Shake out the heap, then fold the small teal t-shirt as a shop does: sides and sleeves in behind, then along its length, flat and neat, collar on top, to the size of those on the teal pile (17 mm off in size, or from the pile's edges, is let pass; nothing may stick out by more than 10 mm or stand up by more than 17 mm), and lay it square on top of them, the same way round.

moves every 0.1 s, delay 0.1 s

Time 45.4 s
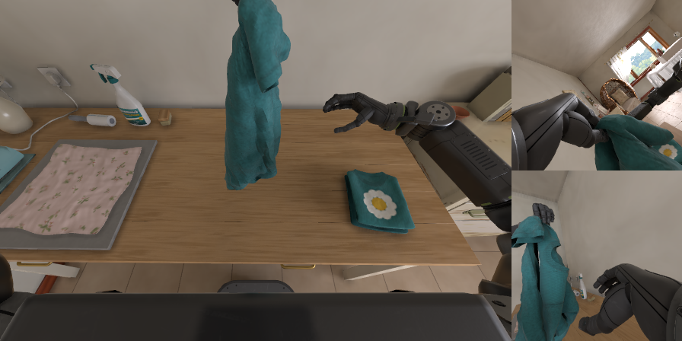C555 R549575341411542481462456582050t512508605i518571605m504570605r490571602l477572592e619579261 L500518334561579495421562504000t514470606i518458606m503459607r490462602l477461592e407507283 E500554

R495508504485501503500 L505500490500513499500
R496508504486501503500 L505500491500513499500
R496508504486501504500 L505499491500513499500
R496508504486500504500 L505499491500512499500
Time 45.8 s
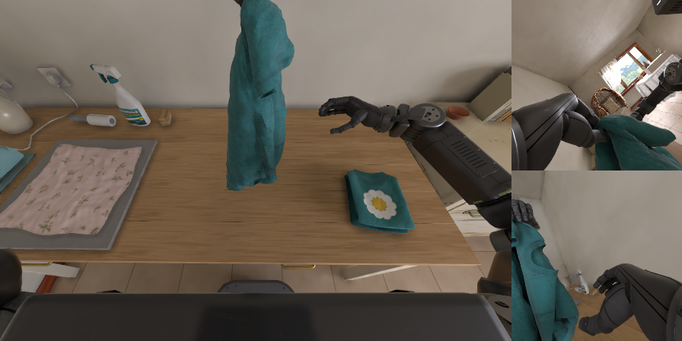C555 R547578343409533475465471589050t512508605i518571605m504570605r490571602l477572592e618580263 L502518330561578485424563517000t514470606i518458606m503459607r490462602l477461592e411508287 E500554

R496507504487500503500 L505499491500511499500
R496507503488501503500 L504500492500511498500
R496506503489501503500 L504500492500511498500
R496506503489501503500 L504500492500510499500
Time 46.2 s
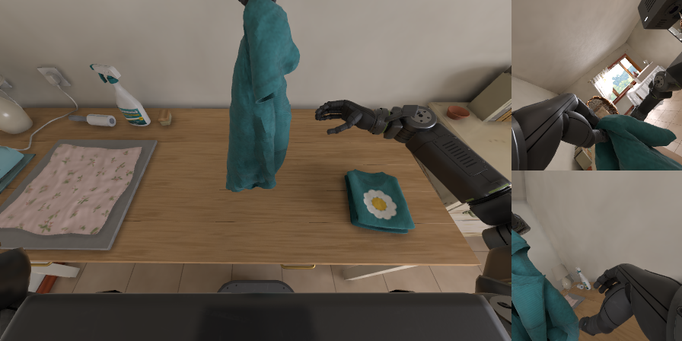C555 R546580344408525471466484593050t512508605i518571605m504570605r490571602l477572592e617580265 L504518327559577477428564527000t514470606i518458606m503459607r490462602l477461592e414510290 E500554

R496506503490500502500 L504499493500509499500
R496505502491500502500 L503499494500508499500
R497504502492501502500 L503499494500508499500
R497504501492501502500 L502499494500507499500
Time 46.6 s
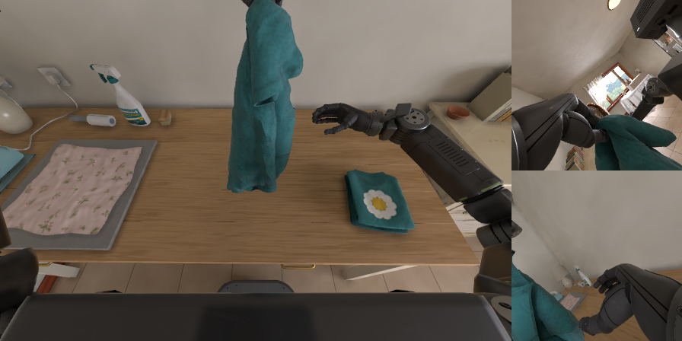C555 R545582346407519468467494594050t512508605i518571605m504570605r490571602l477572592e616581266 L505518325558576471432564534000t514470606i518458606m503459607r490462602l477461592e418511293 E500554

R498503501493501501500 L502500494500506500500
R498502500
R499500500498500500500
R499500499
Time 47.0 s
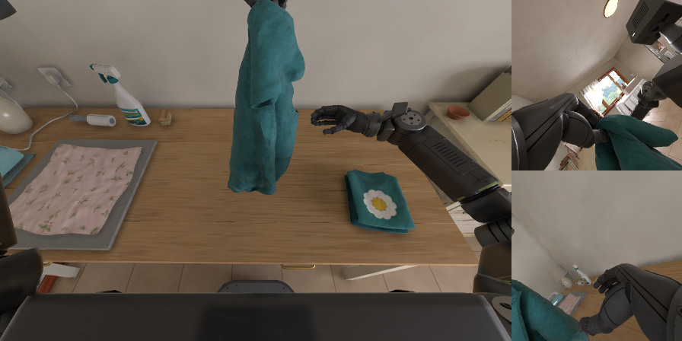C555 R544583346406515468468500595050t512508605i518571605m504570605r490571602l477572592e615581267 L506518324556576467434565539000t514470606i518458606m503459607r490462602l477461592e420512295 E500554

hold
hold
hold
hold
